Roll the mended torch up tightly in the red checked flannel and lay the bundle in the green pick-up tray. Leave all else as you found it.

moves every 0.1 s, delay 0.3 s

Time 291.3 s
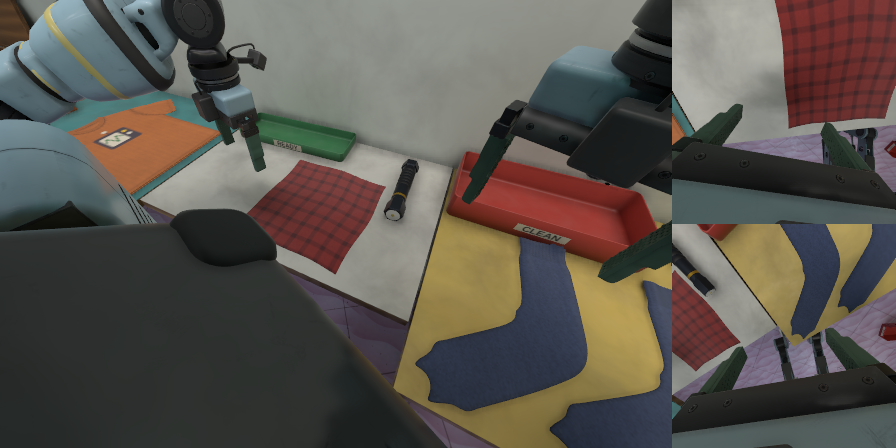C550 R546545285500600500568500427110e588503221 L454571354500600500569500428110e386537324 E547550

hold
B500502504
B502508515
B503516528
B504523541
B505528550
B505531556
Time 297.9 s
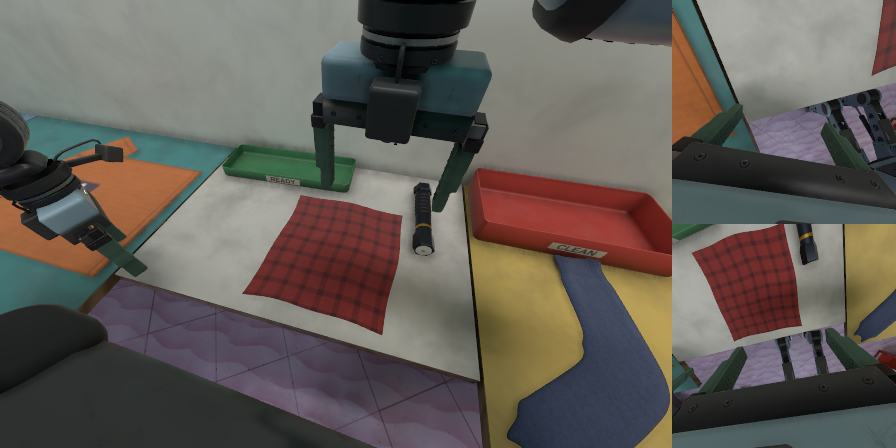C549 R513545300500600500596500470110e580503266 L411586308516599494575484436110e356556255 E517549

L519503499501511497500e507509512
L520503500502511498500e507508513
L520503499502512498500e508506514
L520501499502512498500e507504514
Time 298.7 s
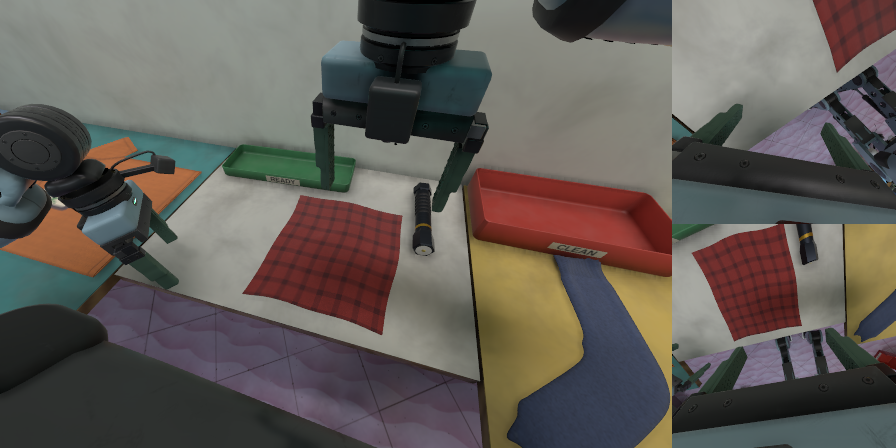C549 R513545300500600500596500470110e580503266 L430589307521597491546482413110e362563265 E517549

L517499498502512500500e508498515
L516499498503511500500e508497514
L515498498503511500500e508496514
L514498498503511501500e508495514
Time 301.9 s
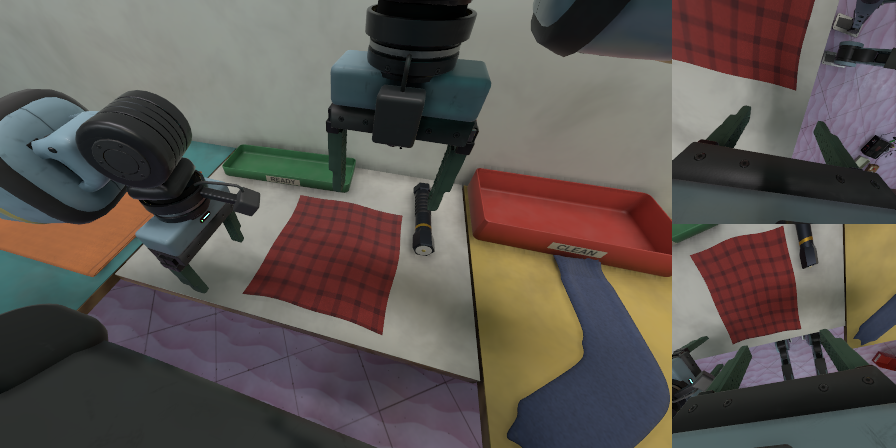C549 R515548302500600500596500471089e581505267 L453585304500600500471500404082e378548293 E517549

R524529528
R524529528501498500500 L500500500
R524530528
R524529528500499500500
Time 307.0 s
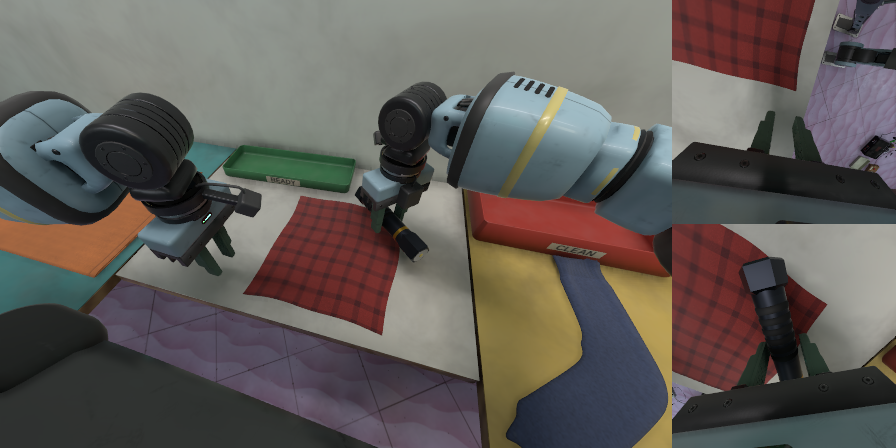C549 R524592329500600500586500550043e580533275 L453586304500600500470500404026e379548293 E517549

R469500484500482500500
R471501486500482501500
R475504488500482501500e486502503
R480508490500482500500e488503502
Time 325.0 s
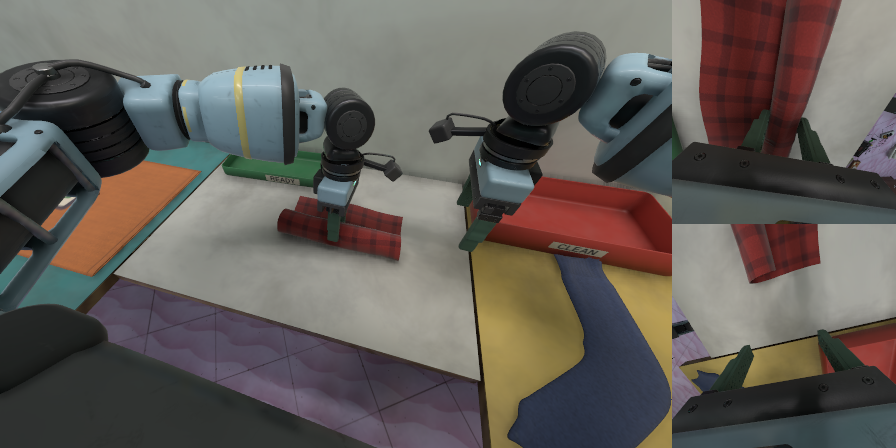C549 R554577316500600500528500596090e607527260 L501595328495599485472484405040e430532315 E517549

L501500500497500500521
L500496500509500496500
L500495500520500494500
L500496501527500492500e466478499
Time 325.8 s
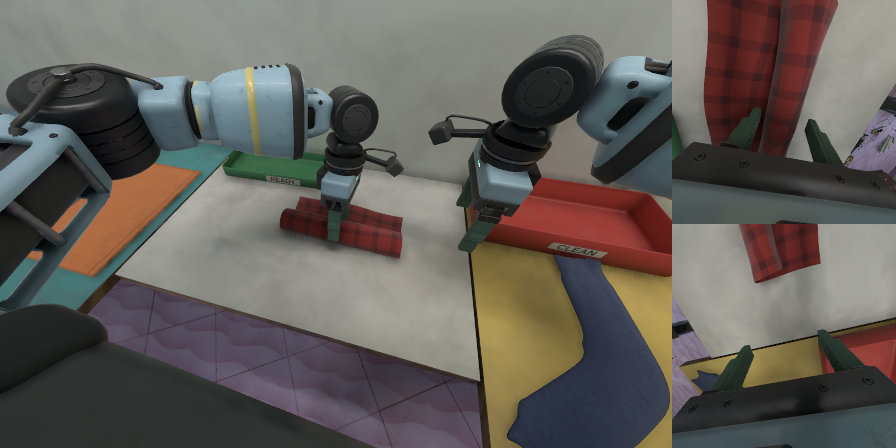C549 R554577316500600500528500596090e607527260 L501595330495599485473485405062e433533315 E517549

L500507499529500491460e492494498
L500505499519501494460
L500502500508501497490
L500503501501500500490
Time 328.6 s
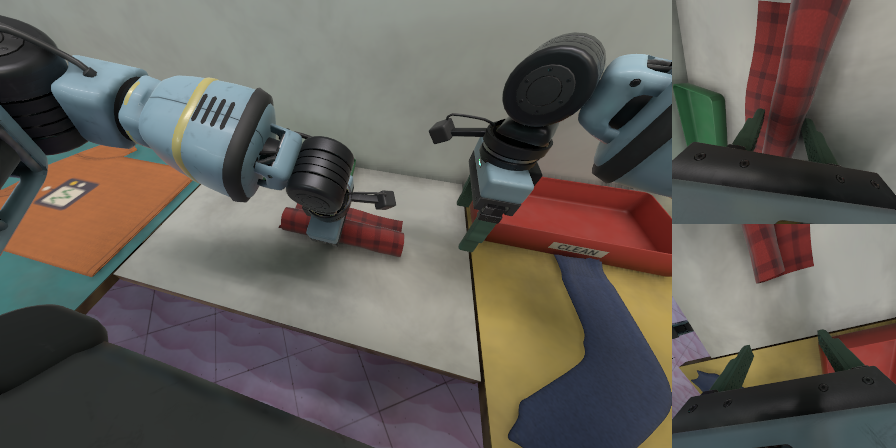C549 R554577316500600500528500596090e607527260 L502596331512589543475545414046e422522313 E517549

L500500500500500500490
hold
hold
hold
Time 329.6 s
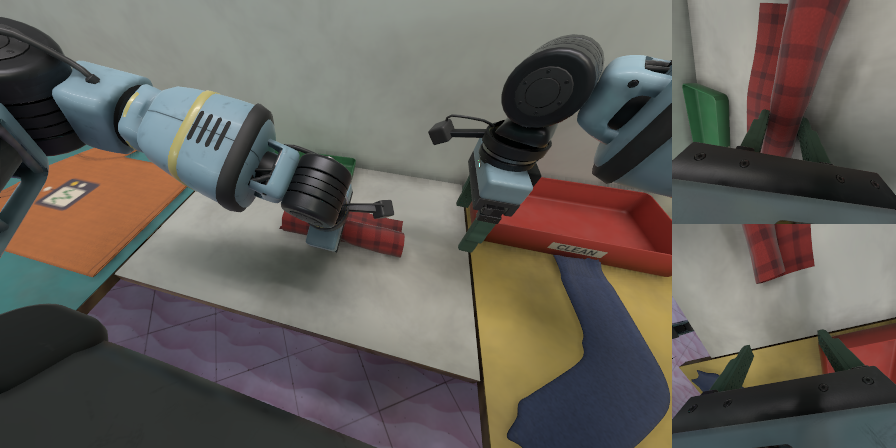C549 R554577316500600500528500596090e607527260 L502597331513588547475548416041e422523313 E517549

L501498500467500509500
L501500500470500509500
L501501501474500508500
L501502501480499506517
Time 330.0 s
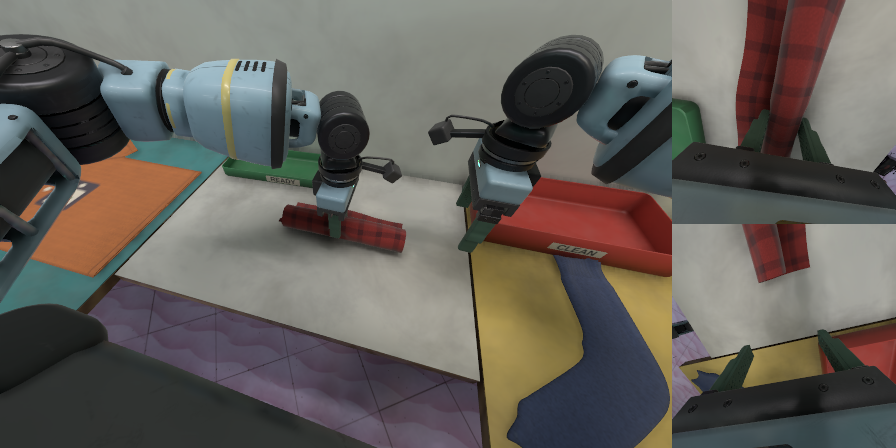C549 R554578316500600500528500596090e607527260 L502596332498600495472495404041e429528315 E517549

L500502501488499503500
L499499500498500500518
L499497500510500498500e485487501
L499496501520500495500
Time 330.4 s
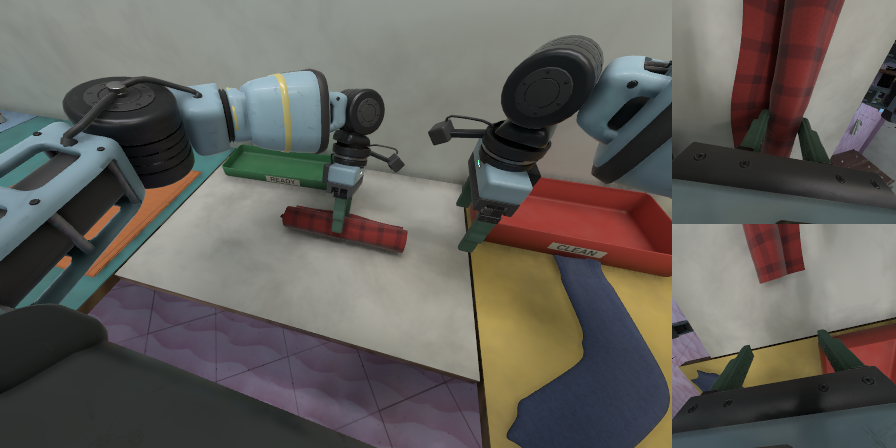C549 R554578316500600500528500596090e606527260 L502597332487589456475454415044e444537315 E517549

L499496501528500492500
L500497501531500491500e462475497
L500499501534500490500
L500502501536500489497e472476493
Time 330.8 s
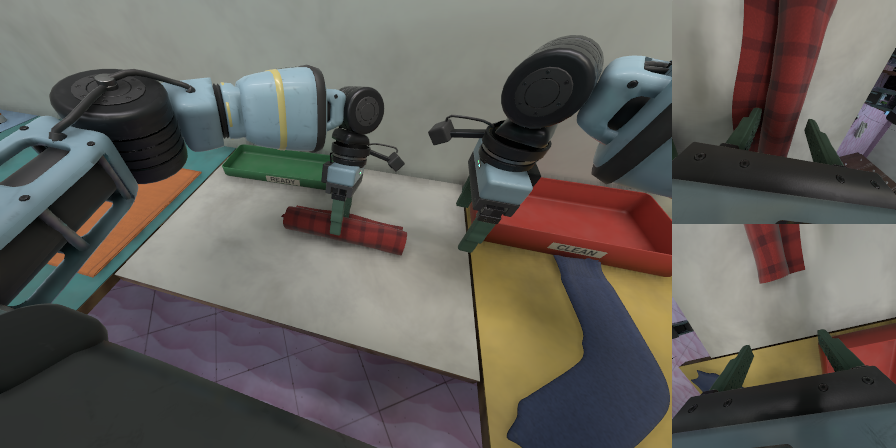C549 R554578316500600500528500596090e606527260 L502596332490594467473465410062e439533315 E517549

L500505500534501489500
L500507499529501491494
L500506499521500493460
L500503500510500497460
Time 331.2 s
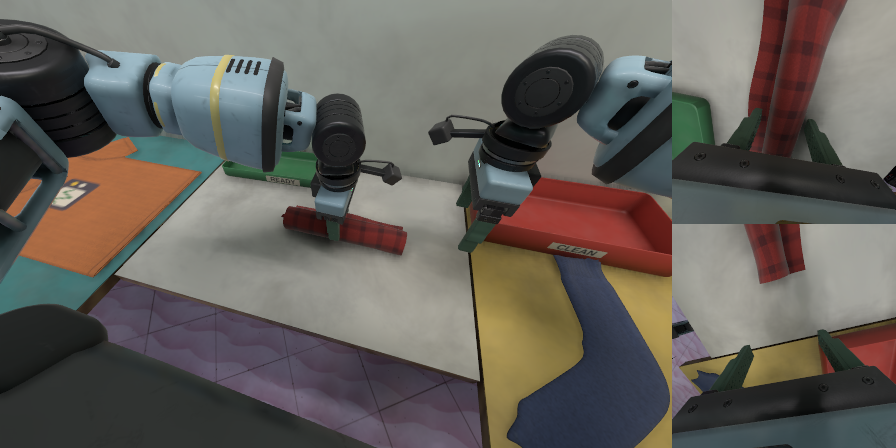C549 R554577316500600500528500596090e607527260 L502595333505598519473519406059e425522313 E517549

L500501500502500500490
L500502500499500500490
L500501501494500502490e503495499
L499499501485500506500
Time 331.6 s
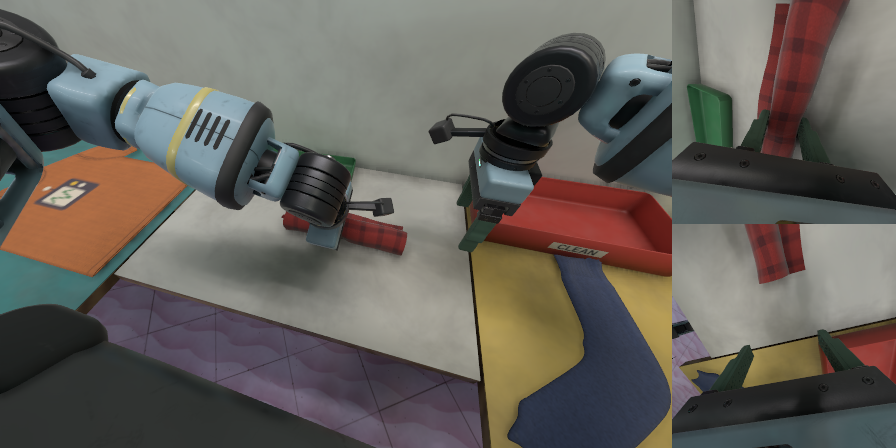C549 R554577316500600500528500596090e607527260 L502596332514586548476551417040e422521313 E517549

L500498502475499509500e507508503
L501497502466499510500
L501498501464500510500
L501499500466500510500
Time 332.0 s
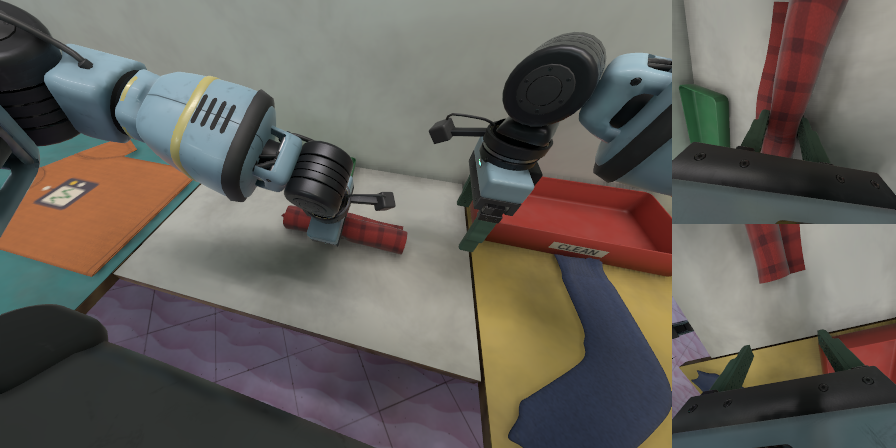C549 R554577316500600500528500596090e607526260 L502596332511591539474541412040e423519312 E517549

L501500499469500509500
L501501500472500508500e537519501
L501501501477500507518
L501500501485500504500
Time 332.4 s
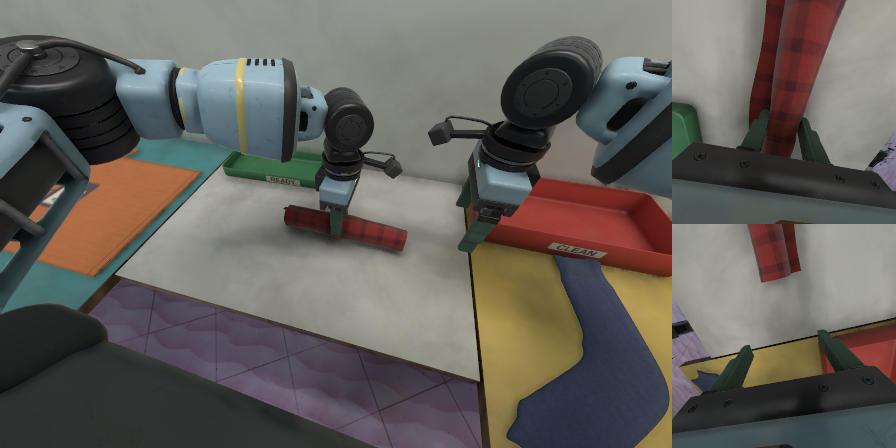C549 R554578316500600500528500596090e607527260 L502596333496599488472487405040e432528315 E517549

L500500501494500502513
L499498501506500499500
L499497500516500496500e474480501
L499496501524500493500
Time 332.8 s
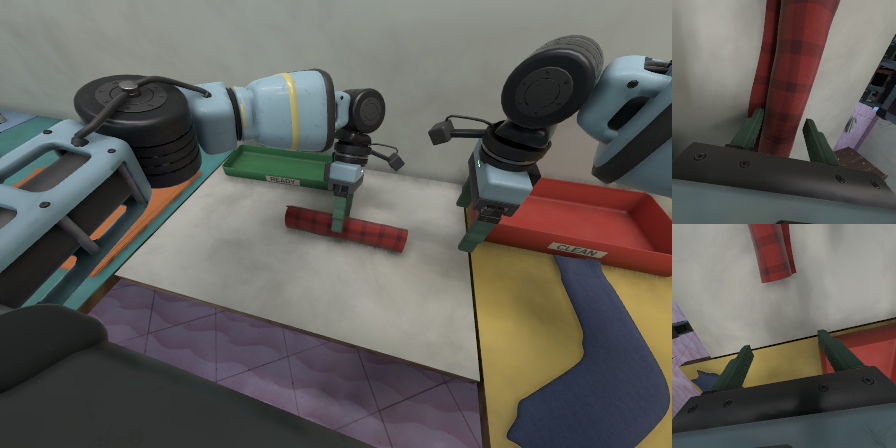C549 R554578316500600500528500596090e606527260 L502597333487589456475454415056e447536315 E517549

L499496501529500491500
L499497501532500490500
L500501501534500490500e472477494
L500503500534500490491e481476493
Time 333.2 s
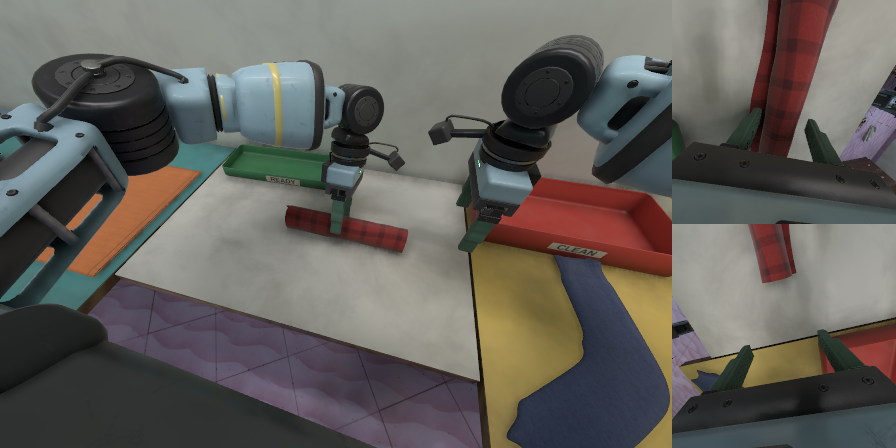C549 R554578316500600500528500596090e607527260 L502596333490594468473466410062e438529315 E517549

L500505499531500490500
L500507499526501491460
L500506500516501495460e499498499
L501502500506500498490e502499500
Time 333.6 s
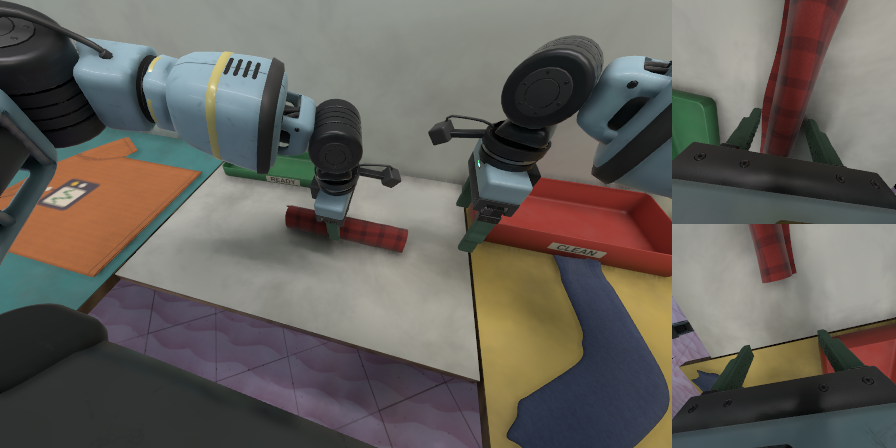C549 R554578316500600500528500596090e607527260 L502596334506597524473525407061e425519313 E517549

L501501500501500500490
L500502502500500501490
hold
hold
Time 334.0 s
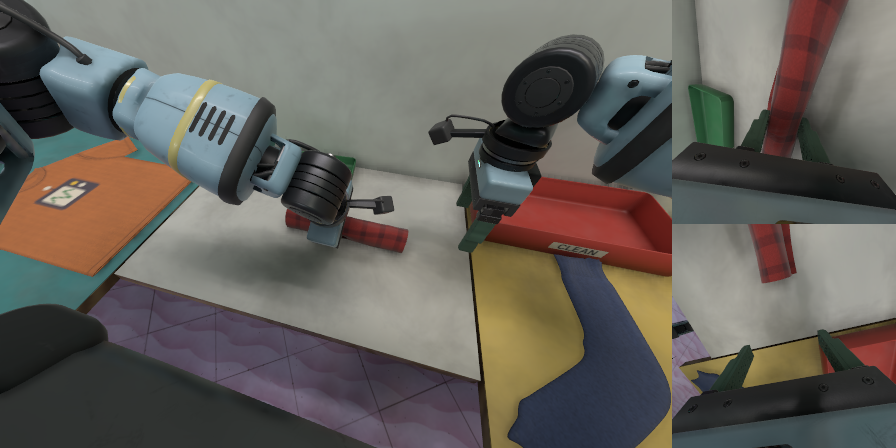C549 R554578316500600500528500596090e607527260 L503597333515586548476550417040e424518312 E517549

hold
hold
L499500501490499503500
L499499502479499507500
L500497502470500510500e507513504
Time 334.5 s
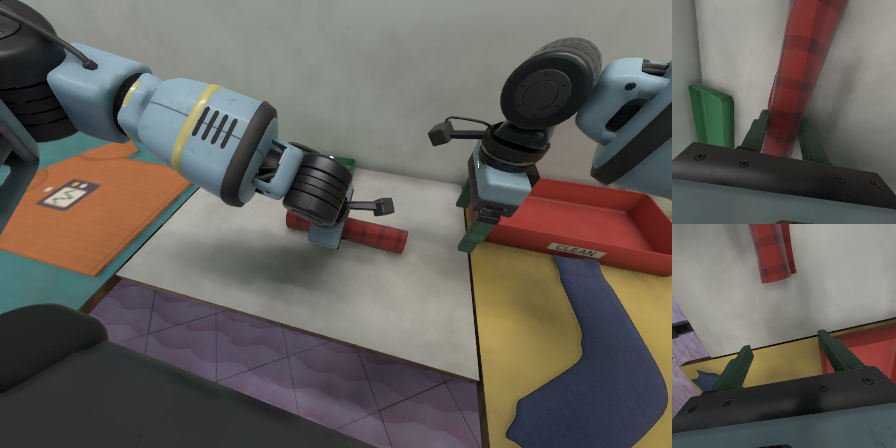C549 R554578316500600500528500596090e607527260 L503597333514586548475550417040e424518312 E517549

L501497501464500511500
L501498500464500510500
L502499499467500509500
L501500500471500508500
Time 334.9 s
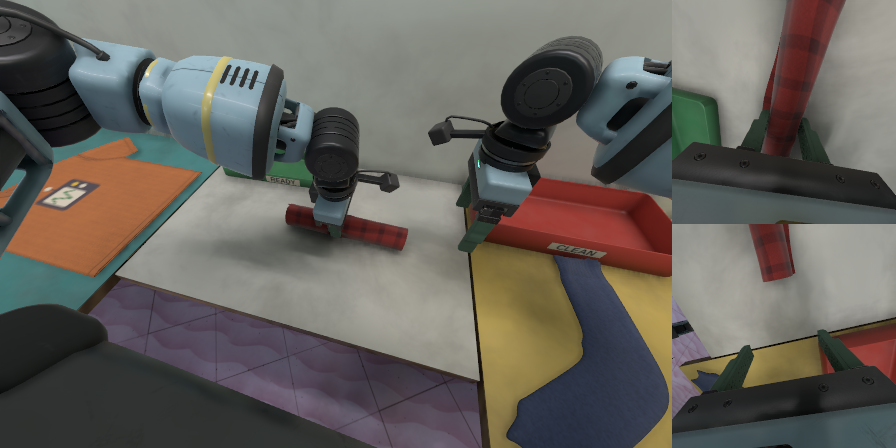C549 R554578316500600500528500596090e607527260 L502596334503599515472515405040e426520313 E517549

L501501501474500508500e539518499
L501501501481500506518
L501500500489500503500
L499499500500499500516
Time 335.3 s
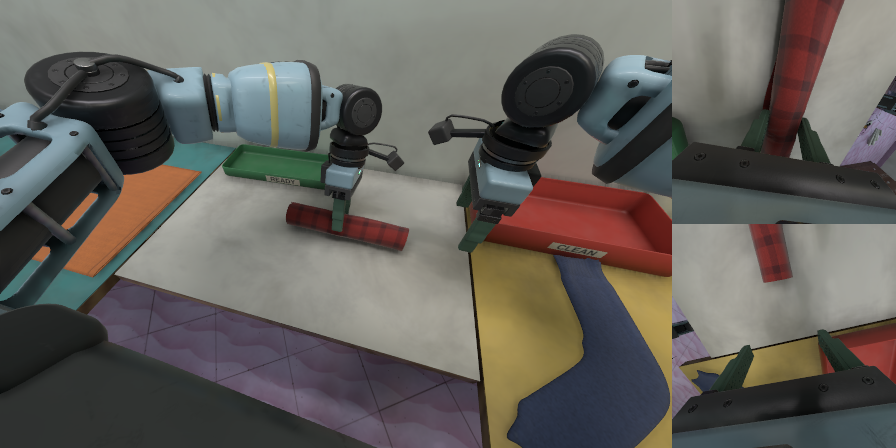C549 R554577316500600500528500596090e607527260 L502596333490594466473465410040e439530315 E517549

L499498500511500497500
L499496501521500495500e470476501
Re500499501 L499496501527500493500e463470498
L499496501530500491500e464471496
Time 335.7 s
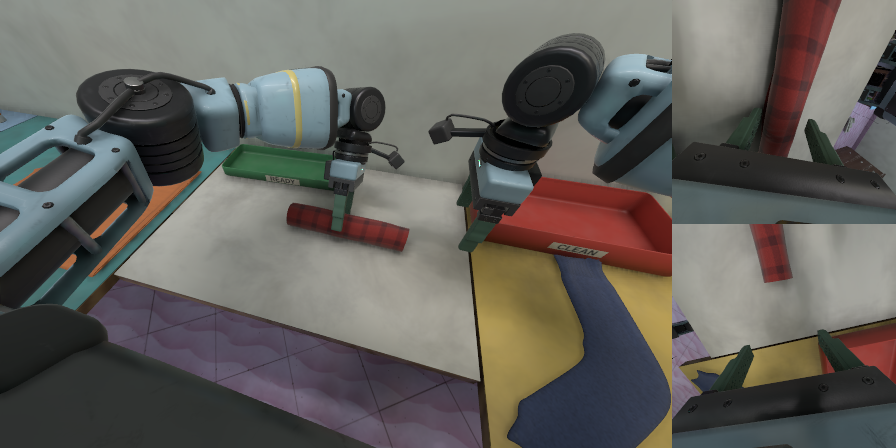C549 R554577316500600500528500596090e606527260 L503596333487588454475452416062e448534314 E517549

L499499501533500490500
L500502501535500489500e475474492
L500504500533500490491
L500507499529501491500
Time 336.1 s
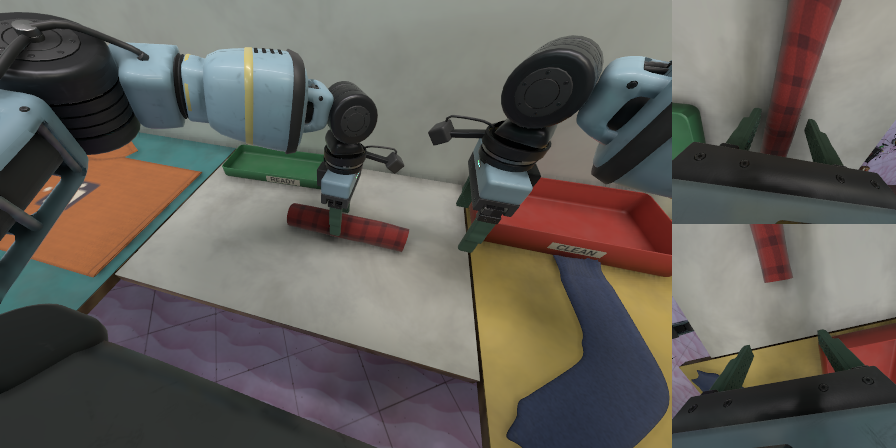C549 R554578316500600500528500596090e607527260 L502595334498600497472497404062e433523314 E517549

L500507499522501493460e498497499
L501503500511500496460e501499500
L501501500502500499490
L500501500499500500490
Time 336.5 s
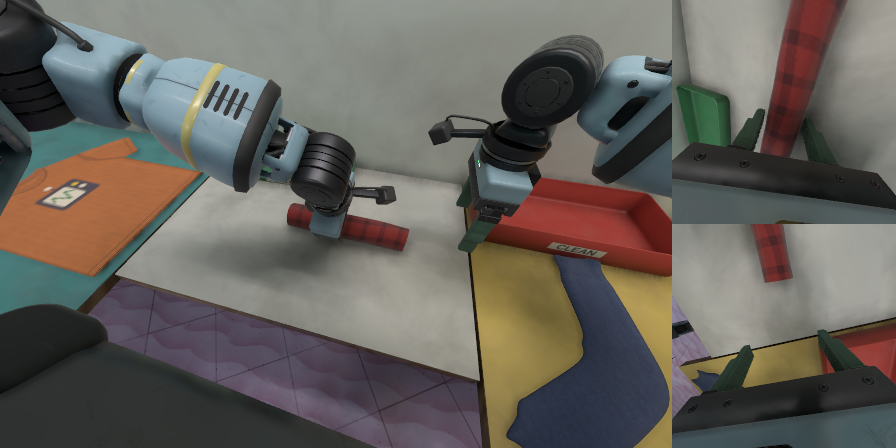C549 R554577316500600500528500596090e607527260 L502596334511591540474541413053e425515311 E517549

L500500501495500502490
L500499501486500505500
L501497501477499507500e504506502
L501496501469499509500e509518506
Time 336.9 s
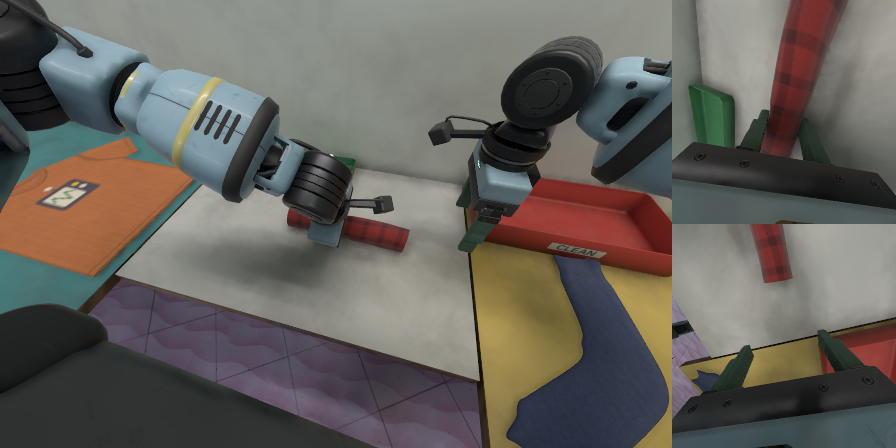C549 R554578316500600500528500596090e607527260 L503597334514587547475549416041e425515311 E517549

L501496500465500510500e519524508
L501498500467501509500e527523507
L501500499469500509500
L500500500472500508500
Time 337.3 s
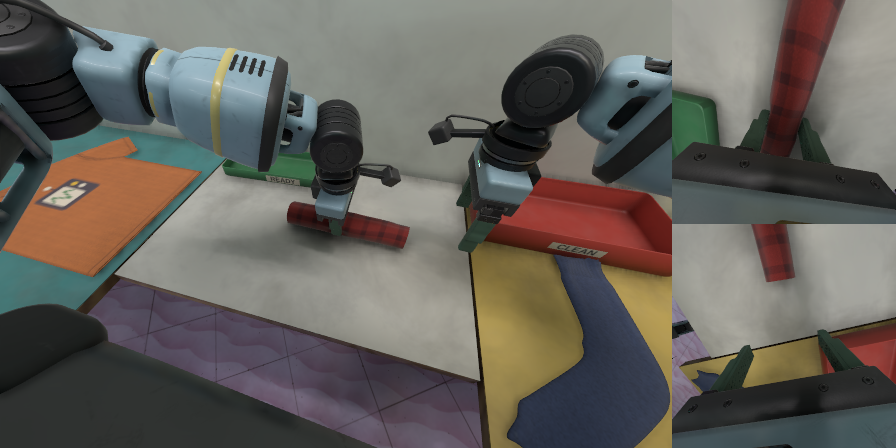C549 R554577316500600500528500596090e607527260 L503596335502599510473510404041e428518312 E517549

L501501501476500507517e537520499
L501502501483500505500
L500501500491500503514
L499499500502499500500
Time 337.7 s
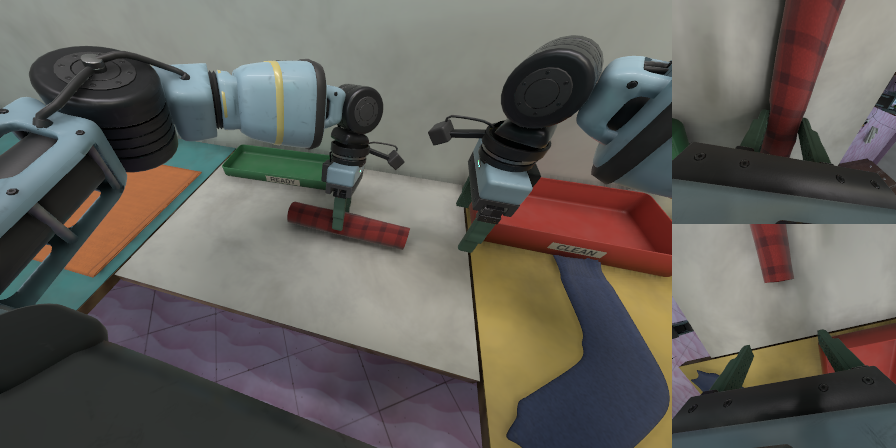C549 R554578316500600500528500596090e607527260 L503596334491595469473467409041e441529315 E517549

L499496501513499496500
L499495501522500494500e466472501
L499496501528500492500e464466497
L500497501531500491500
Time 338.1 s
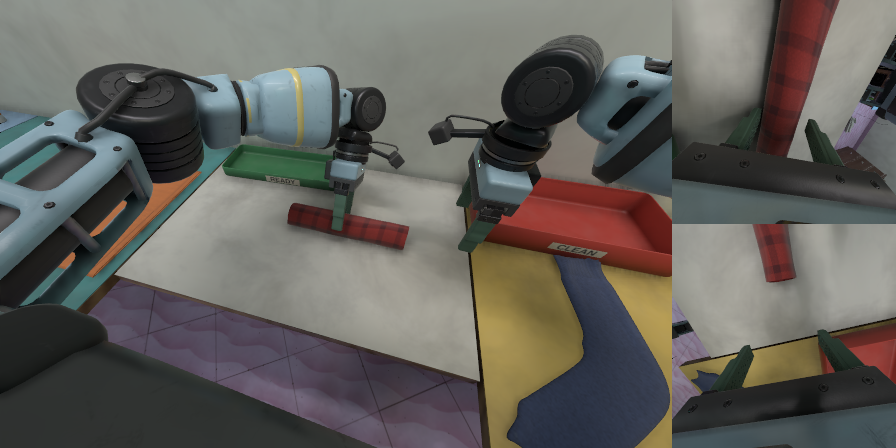C549 R554578316500600500528500596090e606527260 L503596334487590458475456414063e448533314 E517549

L499500501532500490497
L500502501533500490500e479472491
L500505499532501491494e487480493
L500507499529501491500e490500499
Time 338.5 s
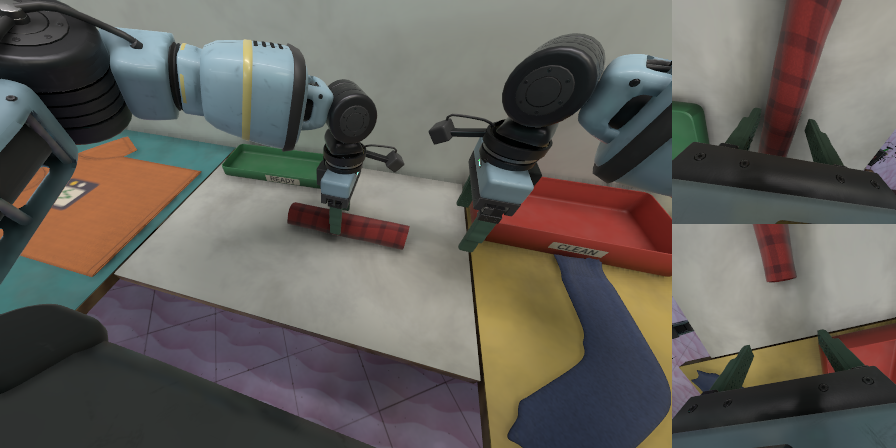C549 R554577316500600500528500596090e607527260 L503594335499600500472500404063e434520313 E517549

L500507499520501493460
L501502500509500497460
L500501500502500500490
L500501501500500500490
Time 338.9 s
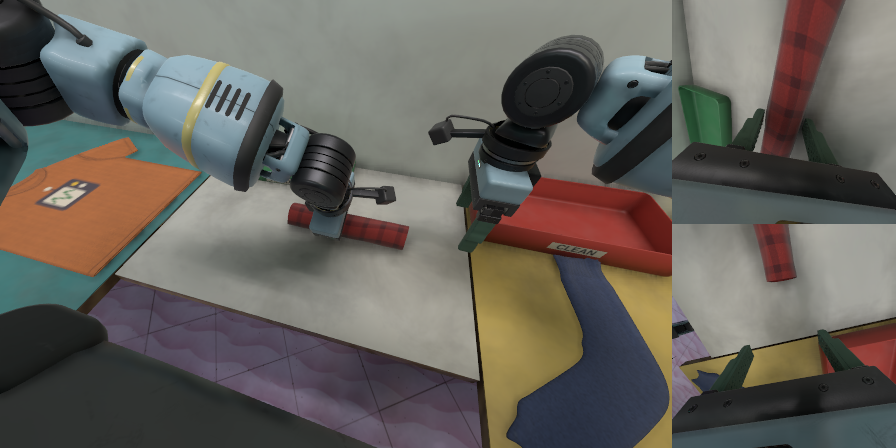C549 R554577316500600500528500596090e607527260 L503597335513589544475546415047e426514311 E517549

L500501501500500500490
hold
hold
hold
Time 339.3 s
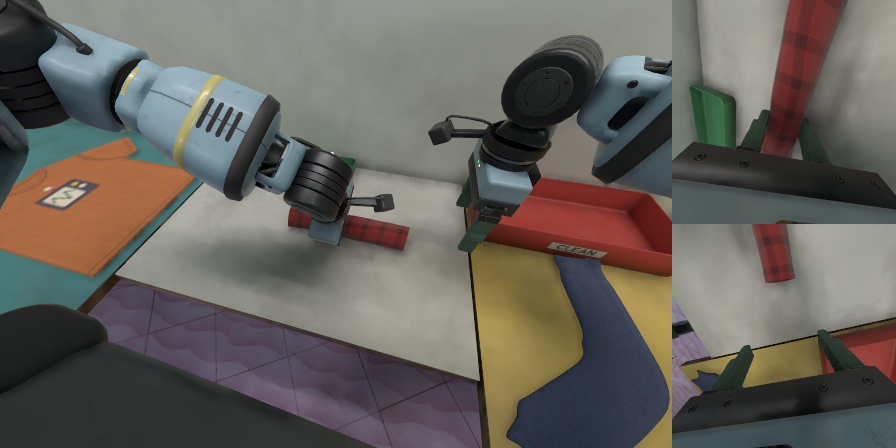C549 R554578316500600500528500596090e607527260 L503597335515587548476550417041e426514311 E517549

hold
L499500501490499503500
L499498501479499507500
L501497501471500509500e505515505
L502496501466500510500
L501497500465500510500
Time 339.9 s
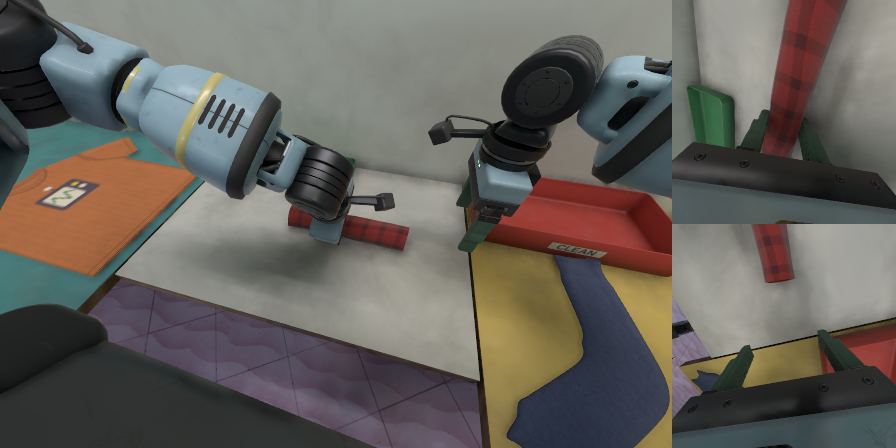C549 R554577316500600500528500596090e607527260 L503597335513589543475545414041e426514311 E517549

L502498500468500509500
L501500500471500508500
L501501500474500507500e538520500
L500502501480500506517
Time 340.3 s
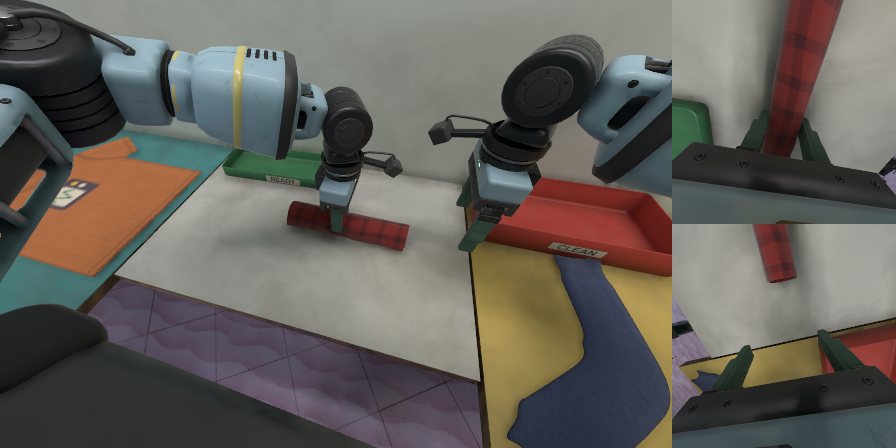C549 R554577316500600500528500596090e607527260 L503596335498600495472495404041e433522314 E517549

L501501501488500504500
L500499500497499501518
L499497500509499498500
L498496501519500495500
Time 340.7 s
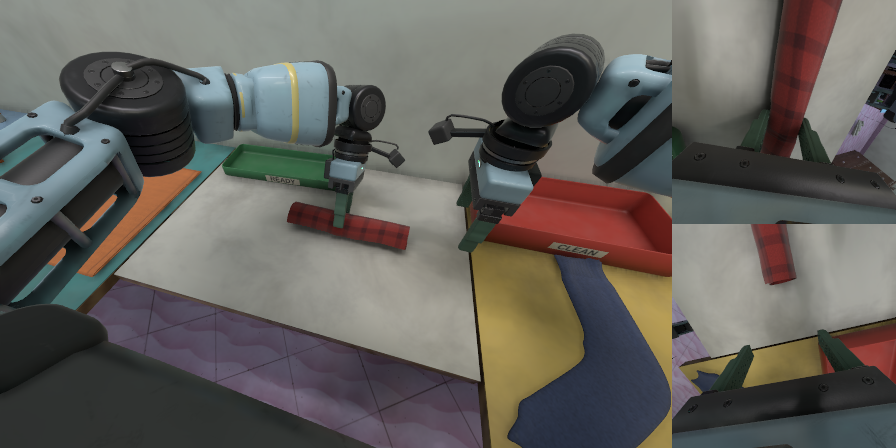C549 R554577316500600500528500596090e606527260 L503596335487589457474455414044e448532314 E517549

L499496501525500493500e464471499
L500497501527500491500e465469496
L500498501529500491500
L499502501532500491500
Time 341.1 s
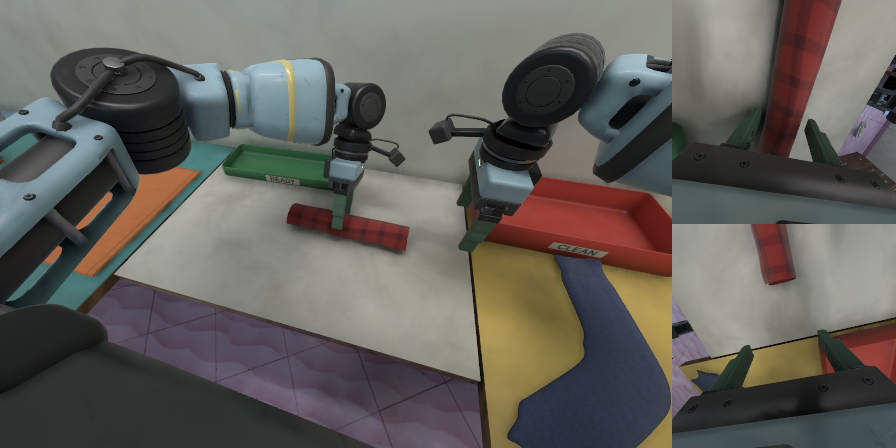C549 R554577316500600500528500596090e607527260 L503595335489594466474465410062e444528314 E517549

L500503501534500490491e482473491
L500505499531501490500e487487495
L500506498526501492460e492503500
L501506499516500495460
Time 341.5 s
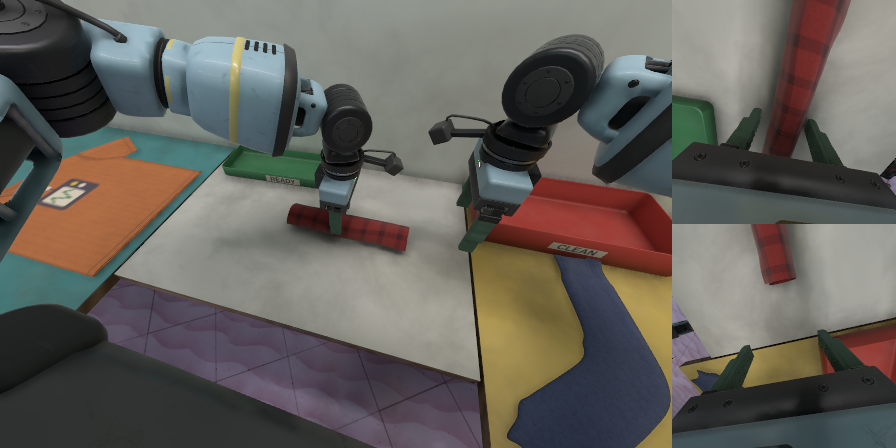C549 R554577316500600500528500596090e607527260 L503595336502599512472512405062e430516312 E517549

L501502501506500498490
L500503502500500500490
L500503502499500500490
hold
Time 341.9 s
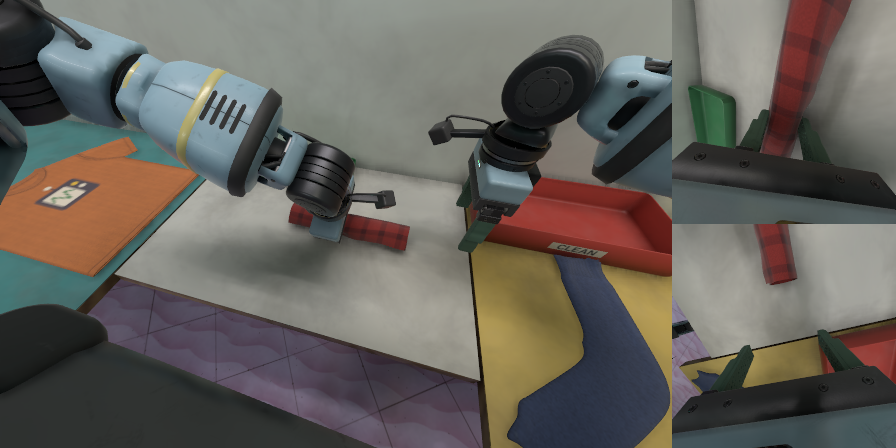C549 R554577316500600500528500596090e607527260 L503596335514587548475550417042e426513311 E517549

hold
hold
hold
hold
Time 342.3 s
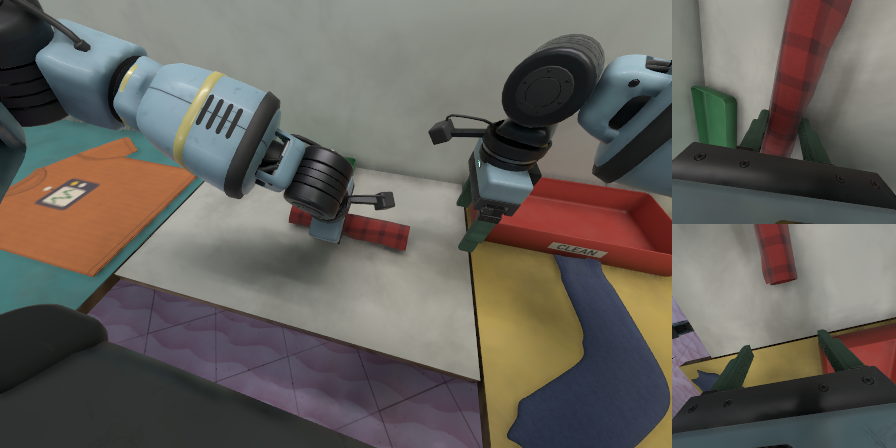C549 R554577316500600500528500596090e607527260 L503596335515587548476550417042e426514311 E517549

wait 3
L499498503
L498491504501499501500
L498479506
L497469507502499500500e486496497
L496464508502499499500
L494465510502499499500
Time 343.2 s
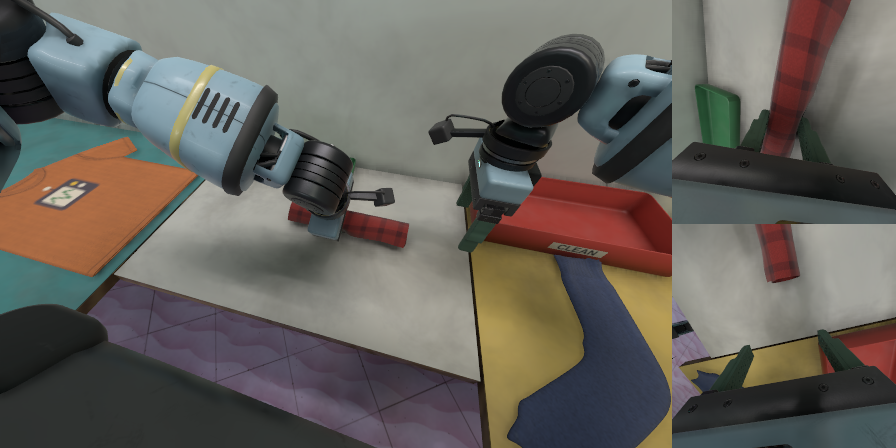C549 R554577316500600500528500596090e607527260 L503593336514586548476550417041e425513310 E517549

L492470517502499499500
L488479524502499499500e483502497
R500500500 L483488533502499499500e480513500
L479496540502499499500
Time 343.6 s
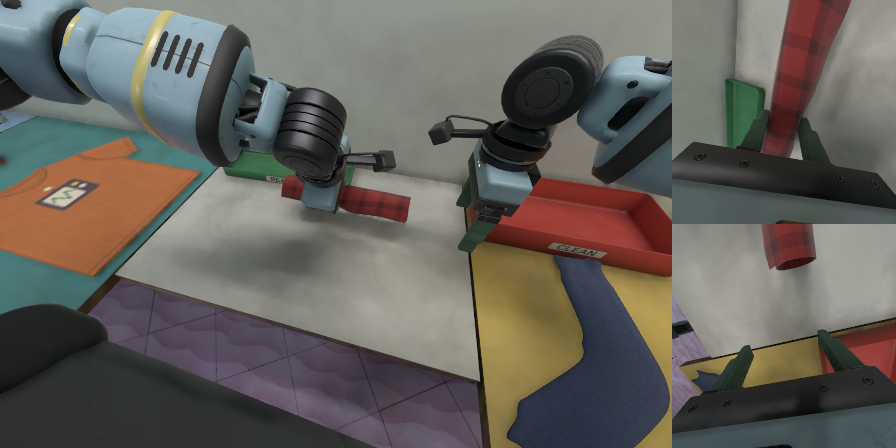C549 R554578316500600500528500596090e607527260 L500579340514585551477553418041e420510309 E517549

L477499543502499499500
L477499543503499500500
L477499543503499500500
L477499544503499499500e494507500
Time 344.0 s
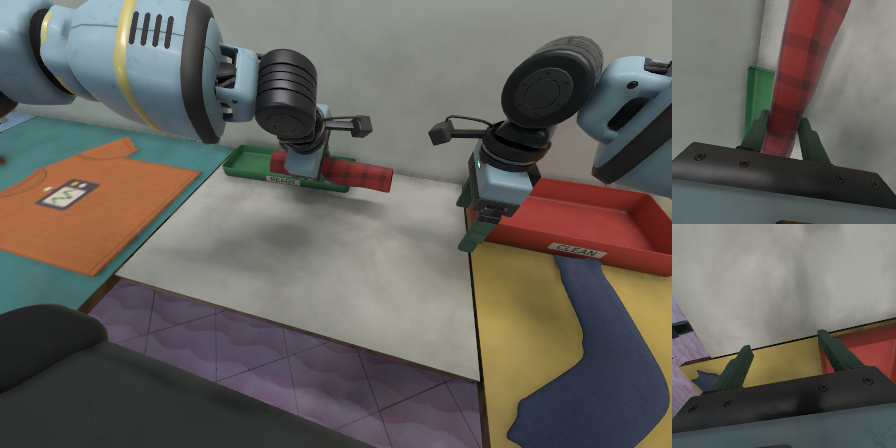C549 R554578316500600500528500596090e607527260 L494575353514584553479555419041e412513308 E517549

L477499544e496505500
L478500543502499499500
L481502539503499499500
L485506534503499499500
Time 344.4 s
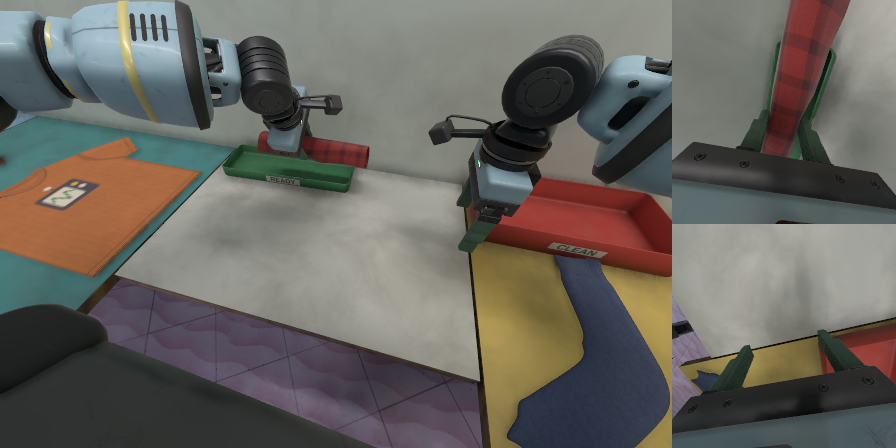C549 R554577316500600500528500596090e607527260 L483575373514582556480557421041e407517308 E517549

L491511524
L496516514
L498519504500500501500
L498519496498500501500
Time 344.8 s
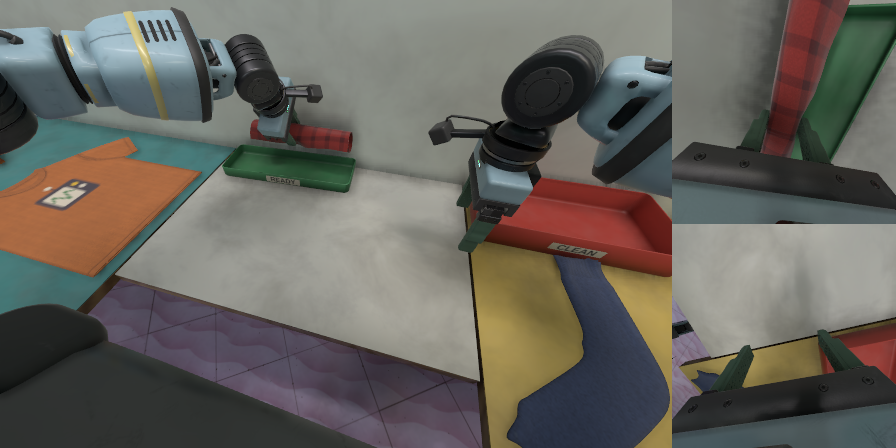C549 R554578316500600500528500596090e607527260 L474577392514580559482560422041e408521309 E517549

L498517492495500501500e500503500
L497516490493500501500e502501501
L498514489492500502500
L497514489491500502500
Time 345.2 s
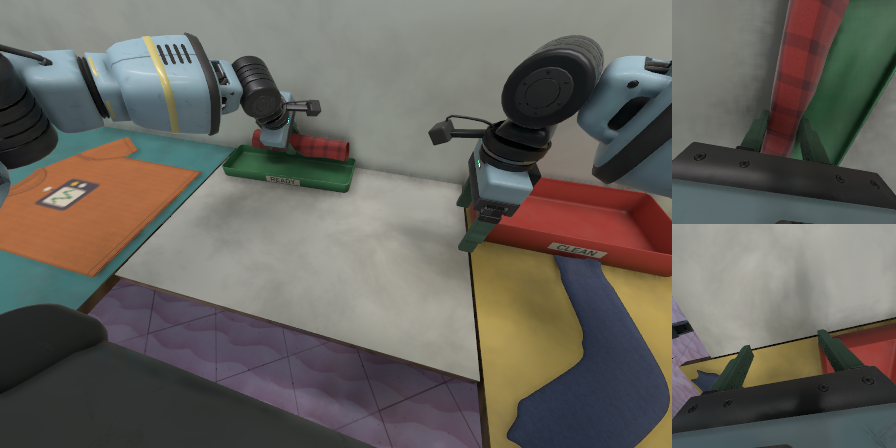C549 R554578316500600500528500596090e607527260 L472586393513581557482558421041e409526310 E517549

L498513492492500501500
L498511495494500501500
L500508497496500501500
L500504499
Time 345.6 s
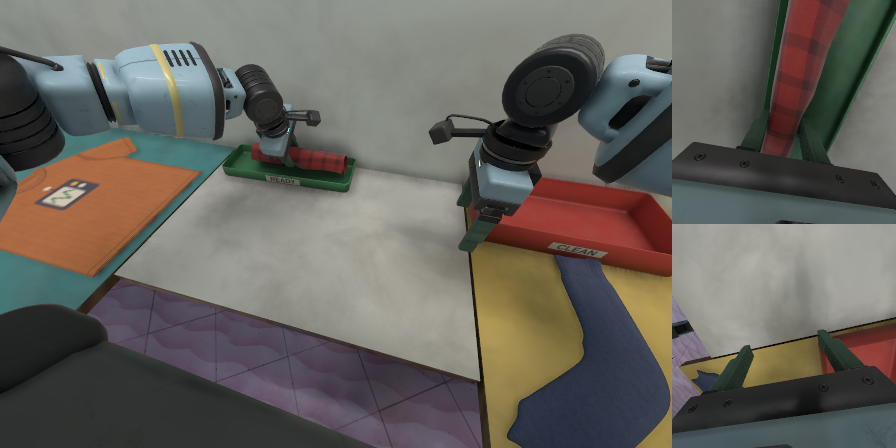C549 R554577316500600500528500596090e607527260 L471592388511588546480547414041e410527311 E517549

hold
L500503500499500500510
hold
hold
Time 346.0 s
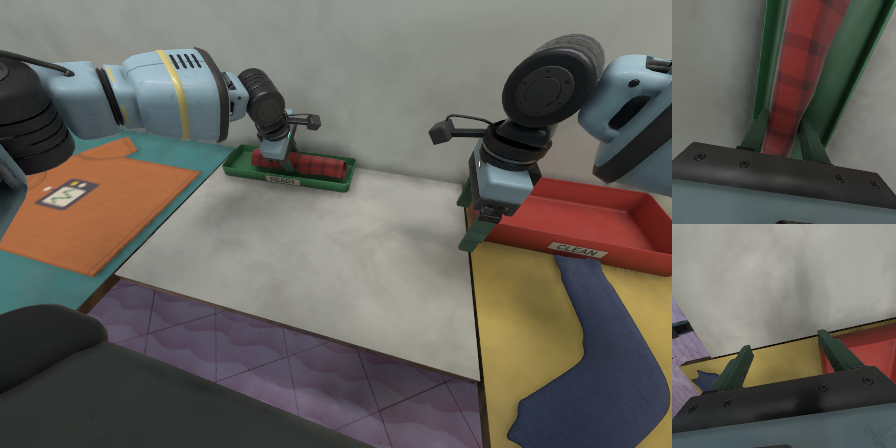C549 R554577316500600500528500596090e607527260 L471595387510590542480543412041e412528312 E517549

hold
hold
hold
L500498499500500501504
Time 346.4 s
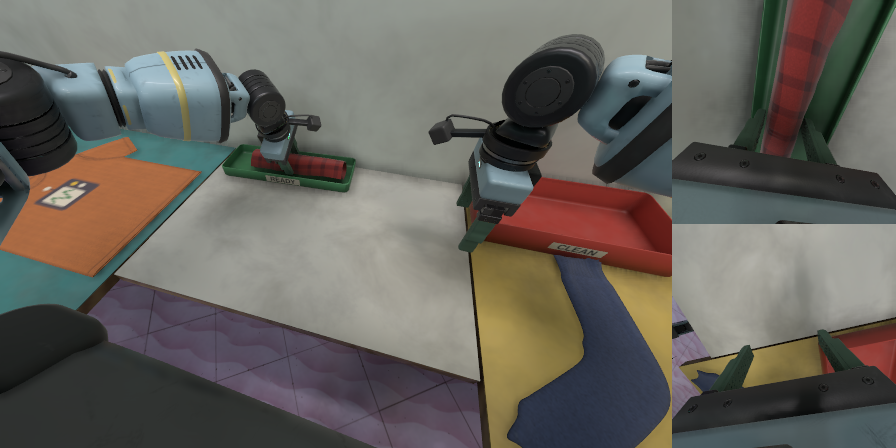C549 R554577316500600500528500596090e607527260 L471596387510591541480542412051e412529312 E517549

L499495499500500501509
L499489497
L498482494
L498476490
L497473487e488483492
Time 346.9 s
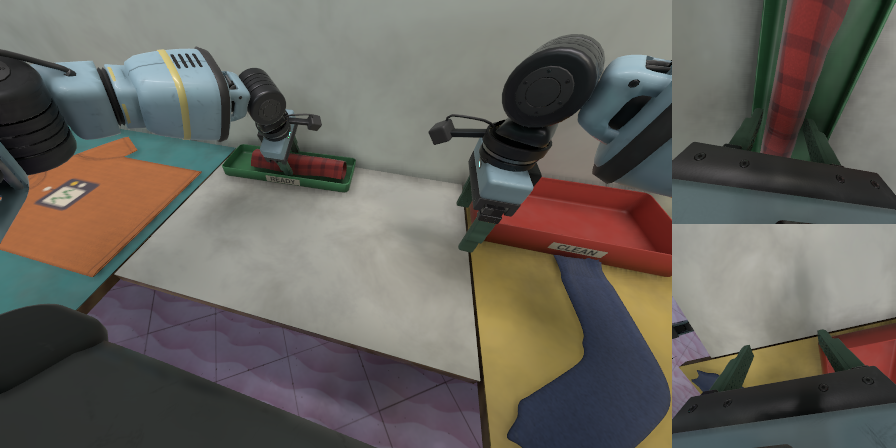C549 R554577316500600500528500596090e607527260 L471595387509591541480542412060e412528312 E517549

L495469482
L493466478
L492466476
L493469477
